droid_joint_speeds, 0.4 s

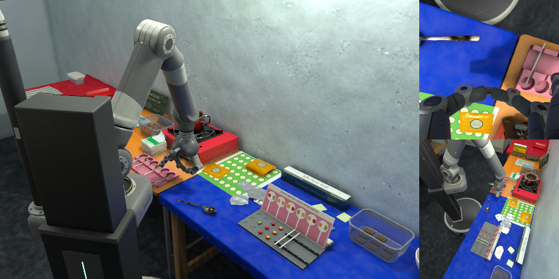R joints 37 28 19 126 -20 32 -83, 464 -133 87, 2 5 -100, 42 91 5, 6, tips 0 -16 158, 30 114 166, 0 13 160, -30 113 166. Torso joints 631. Base. Camera -798 -481 917, 87 17 -46, 19 -98 -1

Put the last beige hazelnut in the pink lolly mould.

[-0.52, 0.20, -0.04, -0.25, -0.04, 0.03, 0.48, 1.00, 0.000, 0.000, 0.000, 0.000, 0.000, 0.000, 0.000, 0.000, 0.000, 0.000, 0.000, 0.000, 0.000, 0.000, 0.000, 0.000]
